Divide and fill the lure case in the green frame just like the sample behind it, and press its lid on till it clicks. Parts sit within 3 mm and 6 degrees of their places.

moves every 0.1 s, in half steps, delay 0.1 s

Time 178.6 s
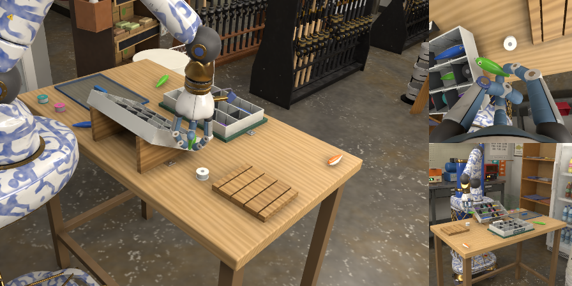C532 R495630471491599509513510401021t500528602i513506647m488505646e435519471

R514494544515430496500
R512496544515432496500
R512496544515432494500
R512496542515432492500
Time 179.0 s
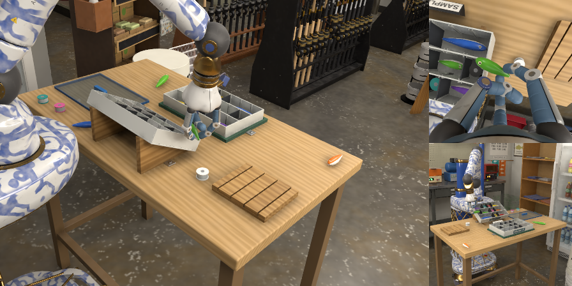C532 R498629480489598515560518422021t500528602i513506647m488505646e438521469

R510498542515432492500
R510500542515432492500
R512500542516432490500
R512500542518432488500
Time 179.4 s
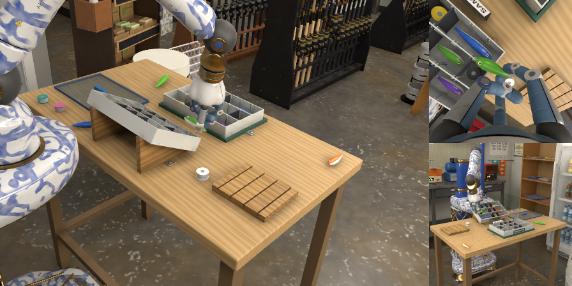C532 R500629490486597519591520463021t500528602i513506647m488505646e441523468

R511500540518434488500
R513498540518434488500
R512498542518434486500
R510500542518434486500
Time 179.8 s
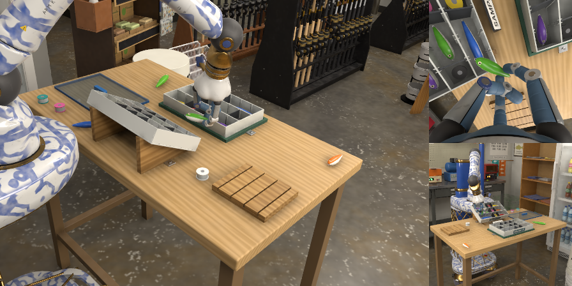C532 R502629498484596524599514507021t500528602i513506647m488505646e445525467

R510500542518434486500
R512500542520434485500
R512500542521434483500e524520485
R512500542521434483500
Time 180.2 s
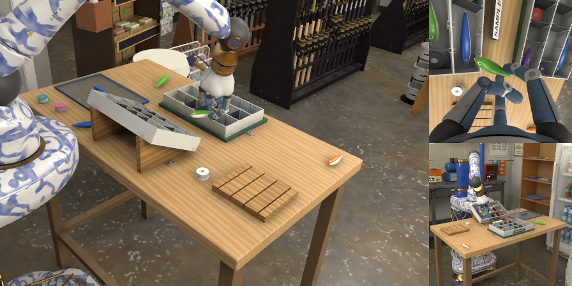C532 R505629507482594528584500554021t500528602i513506647m488505646e450529465

R512498542521436483500
R512498544521436481500
R512500546521436481500
R514500546521438479500
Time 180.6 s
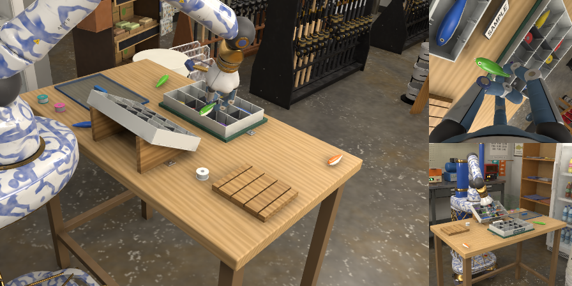C532 R507629516479592533548480585021t500528602i513506647m488505646e455534464

R514500548521438479500
R513498550523438479500
R515500553523438477500
R517500555524438475500
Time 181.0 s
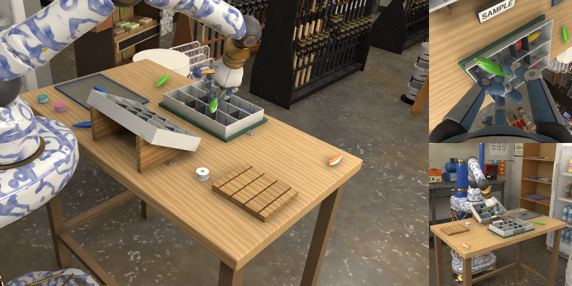C532 R510629527477590538501462592021t500528602i513506647m488505646e460541465

R516500559524438475500
R518504561524440475500
R517512565524444475500
R515522555519454478500
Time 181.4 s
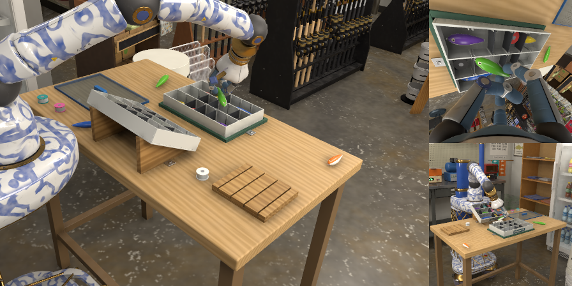C532 R514630540475587542455451575021t500528602i513506647m488505646e466552470

R510532532514468486500
R504528513509482491500
hold
hold
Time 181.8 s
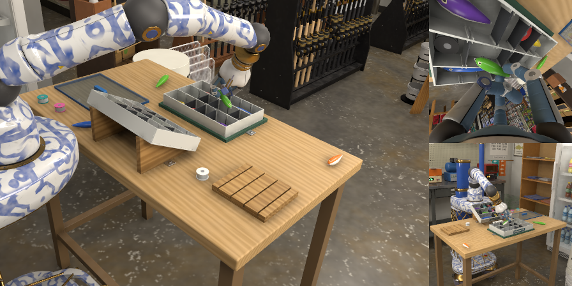C532 R515635545474586544440450563021t500528602i513506647m488505646e468558472

hold
R500518502500500500500
R499536504500498500500
R502540502
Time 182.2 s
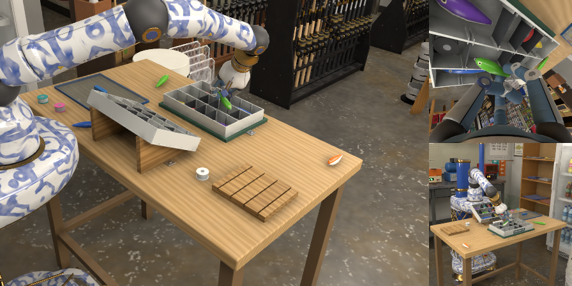C532 R515640545474586544440450562021t500528602i513506647m488505646e469560472

R502536500
R502528498500500498500
R502524498
R500514498
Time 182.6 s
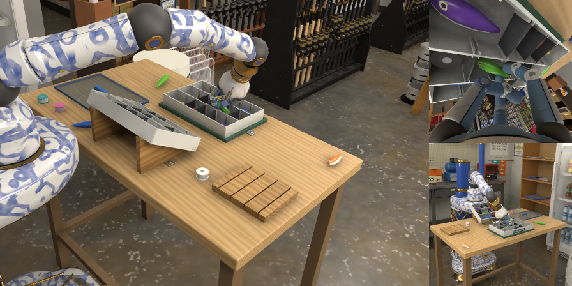C532 R516646545474586544439450562021t500528602i513506647m488505646e470564473

R500508498
R500504500
Rt500499499i497499499
hold
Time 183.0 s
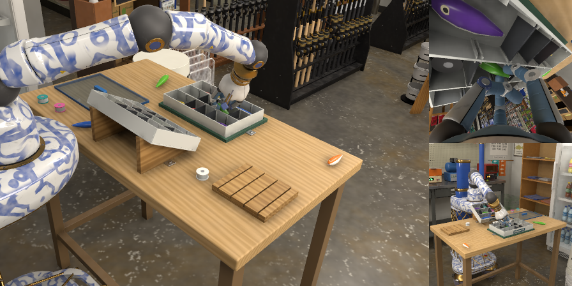C532 R516646545474586544439450562020t500527601i512507647m488505646e470564473

Ri498498499m504500498
Rt500500498i503502500m497502500
hold
Rm497501500
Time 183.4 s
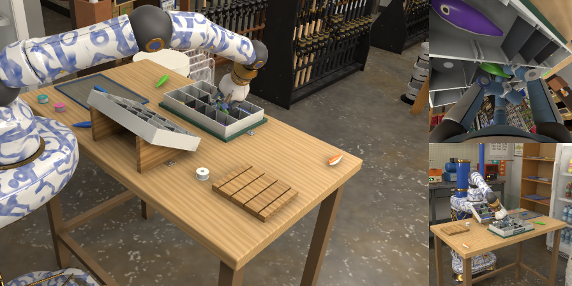C532 R516646545474586544439450562021t500527599i513508646m487506646e470564473

Rt500501500i504501500m497501500
Rt500501501i505500500m496500500
Rt500501502i506500501
Ri508500502m494501501
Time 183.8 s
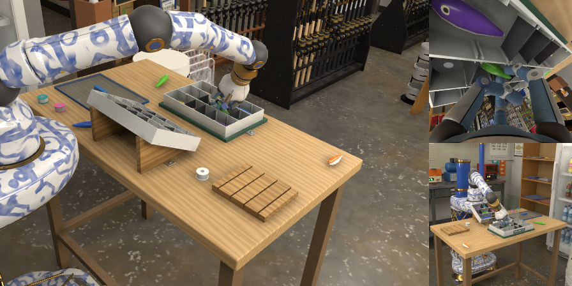C532 R516646545474586544439450562023t500528600i513508645m487506645e470564473

Rt500499499i508499502m492501502
Rt500499500
hold
hold
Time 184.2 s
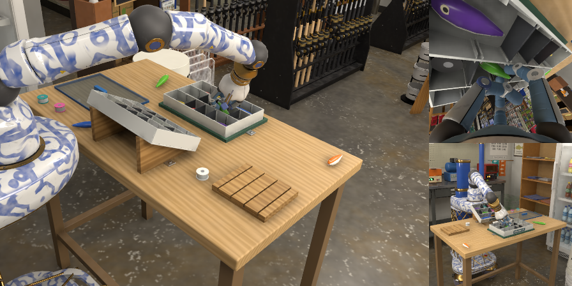C532 R516646545474586544439450562023t500527601i514508645m486507644e470564473

R500500500
R500496500
R500486500
R498480500
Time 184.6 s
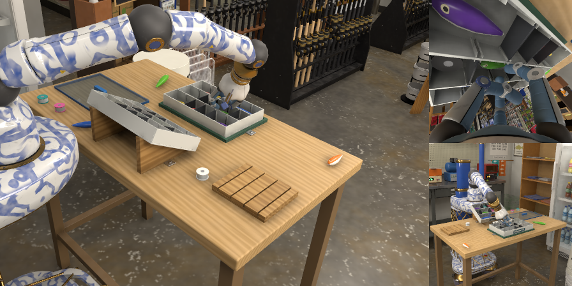C532 R516644545474586544439451562028t500527601i519507647m482507646e470564473

R500484500t500501500i496502500m500502501
R500492500t500501501i495502500m502502501
Ri497501500
hold
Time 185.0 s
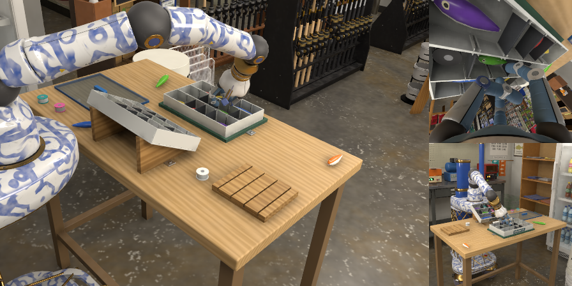C532 R516643545475586544439451562028t500528602i516509647m482509647e469562472

R498496500t500488522i499499500m503500500
R490476499498502502500t500455542i504502500m498502500
R478452499496504501500t500454537i508505500m493505500
R445444501492506499500t500466520
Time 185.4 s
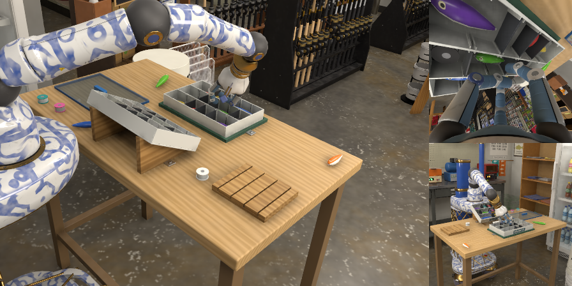C532 R512636545475587542441452565024t500487643i520512647m480512647e468558472

R413450500490510501500t500481506
R389466499488512500500
R381480500486514502500
R375492501484516502500t500497501
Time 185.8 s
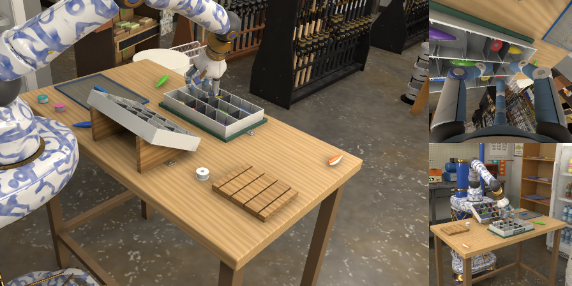C532 R489630545479591537448458574038t500474646i524514647m476514647e455537469

R373498501482518502500
R373498499482518500500
R375498499482520500500
R375500499482520500500
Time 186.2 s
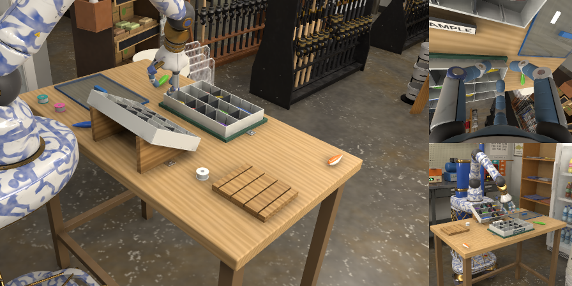C532 R466630545484595529458467585039t500473647i524514647m476514647e439522473

R375500499480520499500
R375500501480520497500
R375500501482522498500
R375498501484522498500
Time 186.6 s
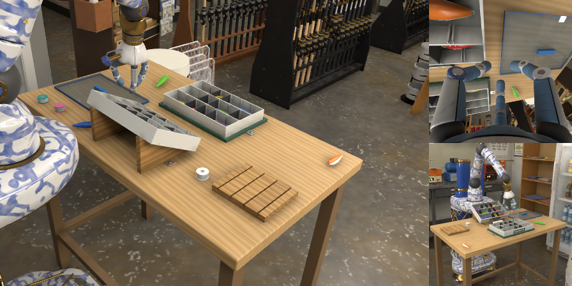C532 R439630544490598518472480594039t500473647i524514647m476514647e421514478

R375498499484522498500
R375500499484520496500
R375500499484520496500
R375504499486518496500
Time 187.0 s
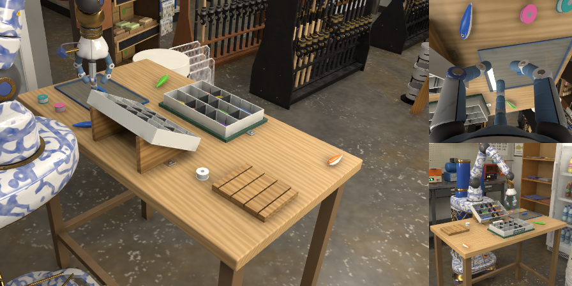C532 R409630544497600507488493599039t500473647i524514647m476514647e407511480

R377510499488516496500
R393524499490514497500
R413538500492512499500
R447546501496508499500
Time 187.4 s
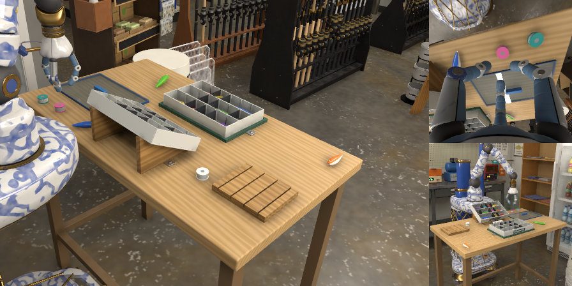C532 R390635544500600501496499600039t500473647i524514647m476514647e399513488

R476542499498504500500
R494526497
hold
R500500500
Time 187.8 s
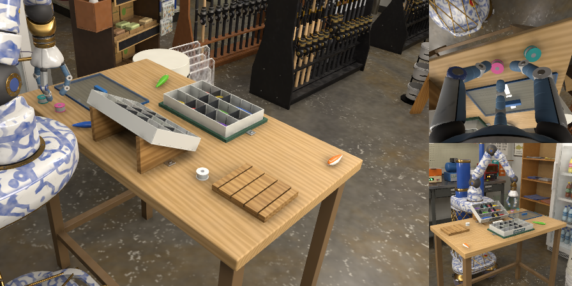C532 R387641544500600500498500600039t500473647i524514647m476514647e399516493

hold
R504500501
R520502503
R534502503
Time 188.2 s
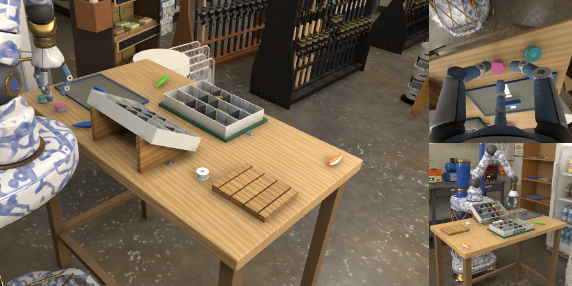C532 R388641544500600500498500600039t500473647i524514647m476514647e399516493

R526500502
hold
R500500500
hold
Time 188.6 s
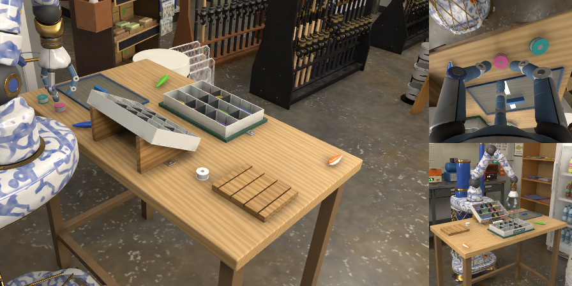C532 R392641544500600500498500600039t500473647i524514647m476514647e401516493

R500502500
R500514500
R500528498
R500534500500502500500
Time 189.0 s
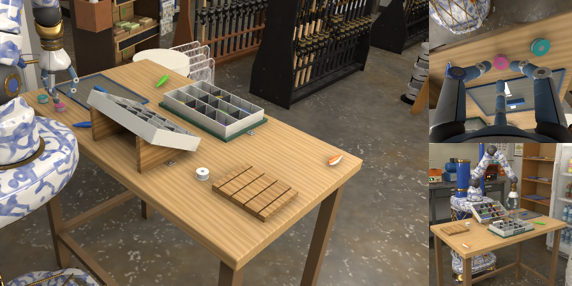C532 R392644544500600500498500600039t500473647i524514647m476514647e401517495

R498532500
R498524500
R500514500
hold
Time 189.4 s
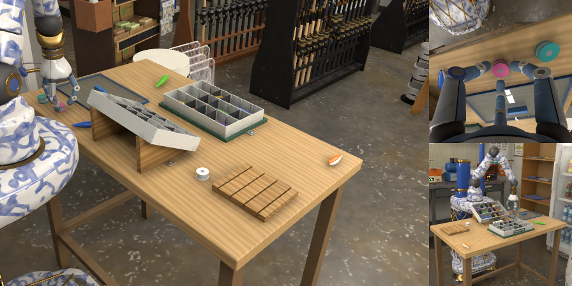C532 R392650544500600500498500600039t500473647i524514647m476514647e401520499

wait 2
R500500498t500506500i495497500m505497500
R500502498
Rt500506500i495497500m505497500
Rt500506500i495497500m506497500
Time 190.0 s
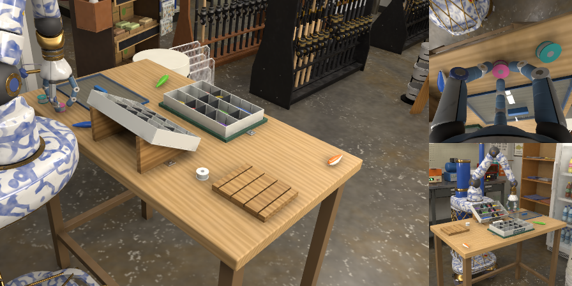C532 R392650544500600500498500600030t500477647i520512647m480512647e401520499

Rt500502499i497498499m503498499
Rt500505497i493496496m507496496
Rt500509496i488493494m511493494
Rt500508497i491495496m509495496
Rt500507497
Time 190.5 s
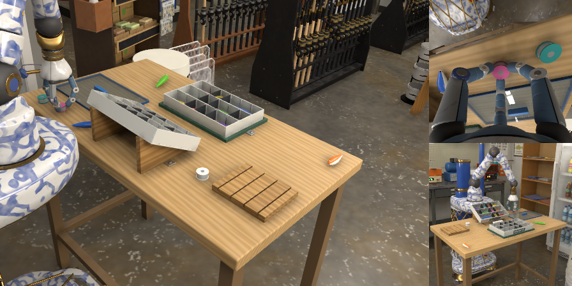C532 R392650544500600500498500600027t500479647i519511647m481511647e401520499

hold
Rm509495496
R500496500
R500482500
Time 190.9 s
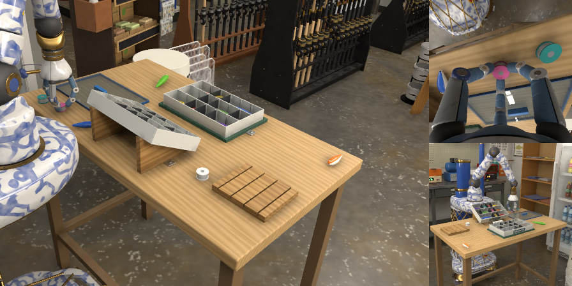C532 R392650544500600500498500600027t500479646i519511647m481511647e401520499

R504466501
R520450501500498500500
R544440504500496500500
R576448508500496500500
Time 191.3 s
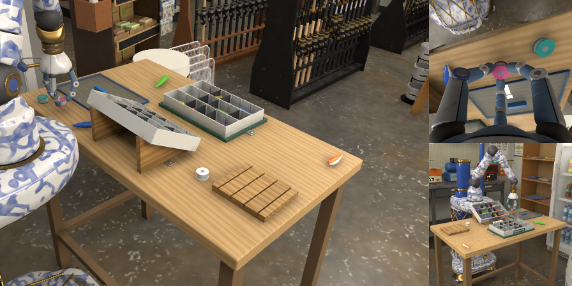C532 R394642544500600500497500600027t500479646i519511647m481511647e402515492

R605464512500494500500t500508497i490493495m511494495
R621482515500492500500t500509496i489493494m512494494
R627494513500492500500i488492494m512493494
R627498513500492498500
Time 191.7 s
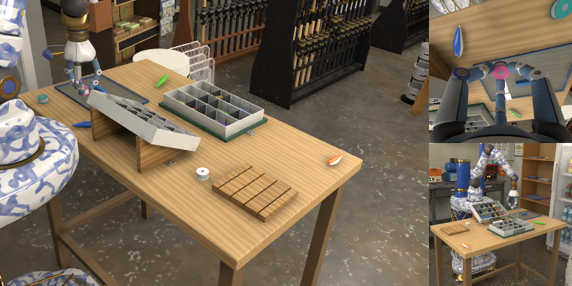C532 R420635547499600500492500600027t500479646i519511646m482511647e412516489

R629500514500490498500
R627500513500490498500
R627500513500490498500
R627500513500490498500
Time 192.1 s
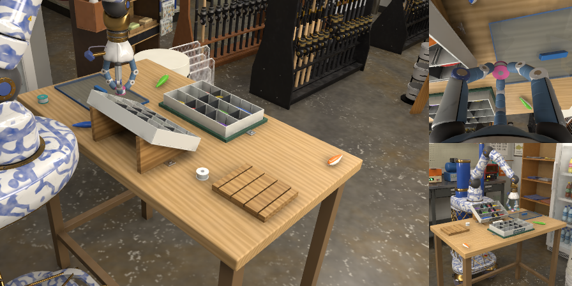C532 R447635550499600500484500599027t500479646i519511646m482511647e424522490

R629500514500490498500
R627500513502492498500
R627500515502492498500
R627500515500492498500
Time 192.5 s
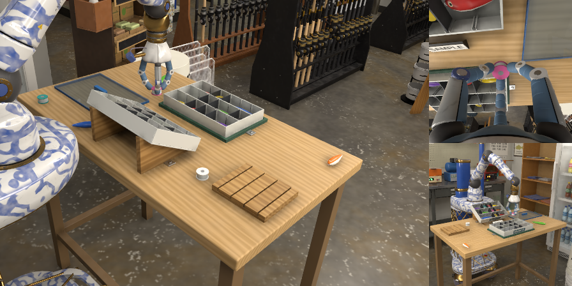C532 R475635553499600500478500598027t500479646i519511646m482511647e438531493

R623500513500492498500
R610500511500494498500
R591500511502496498500
R567504509502498498500
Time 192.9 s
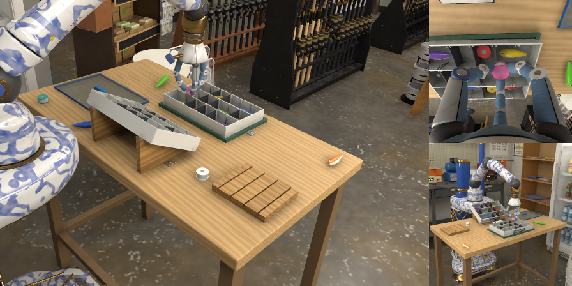C532 R496635555499600500473500596027t500479646i519511646m482511647e449546496

R544506506
R520504503
R506502503t500507498i492495497m508496497
hold
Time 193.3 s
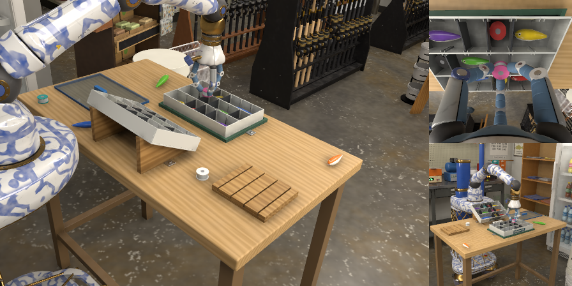C532 R504636556499600500473500596027t500479646i519511646m482511647e452551497

hold
R500508502i491495496m508495496
R502516502500498498500
R502522502
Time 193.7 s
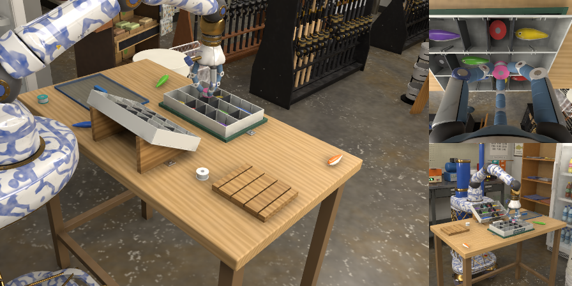C532 R505638556500600500472500596027t500479647i519511647m482511647e452552498

R500520500500500500500
R500516500
R500510500
hold
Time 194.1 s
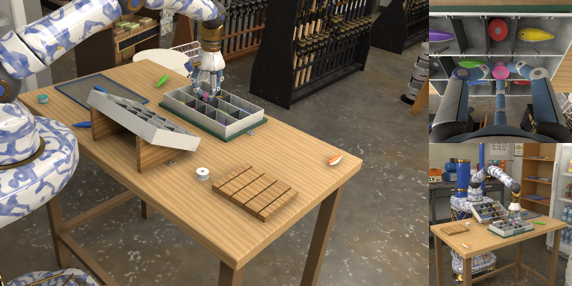C532 R505641556500600500472500596027t500479647i519511647m482511647e453553498

hold
R500502500t500496499i503502500m497502500
Rt500497499
Rt500497499i503501499
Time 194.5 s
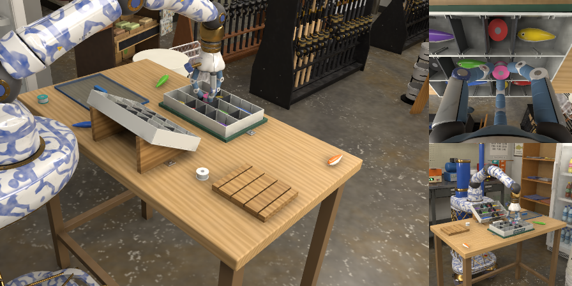C532 R505642556500600500472500596030t500477646i520512646m480512647e453553498

Rt500495500i503501500m497501500
Rt500496501i504502500m499501500
Rt500496502i502501501
Ri500500501
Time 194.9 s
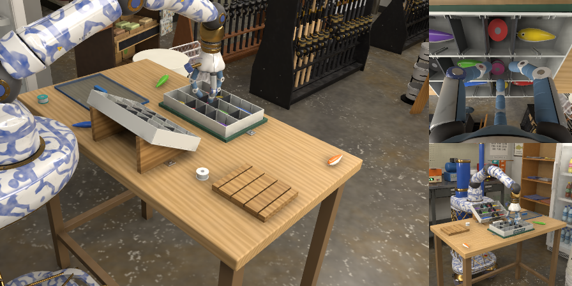C532 R505642556500600500472500596037t500473646i524514646m478513646e453553498

Rt500498502
Rt500499502i498499500
Rt500500501
Rm500499500
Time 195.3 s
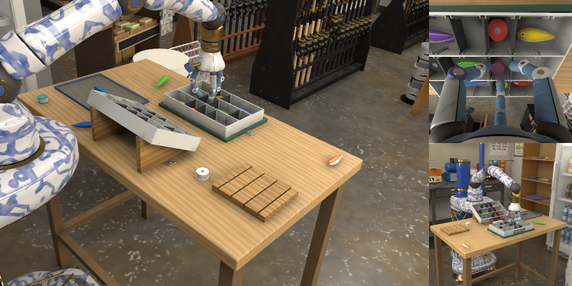C532 R505641556500600500472500596036t500473648i523513647m478513646e453553498

Rt500500499
hold
Rt500500499m499500500
R500500500t500498500i502501500m498501500
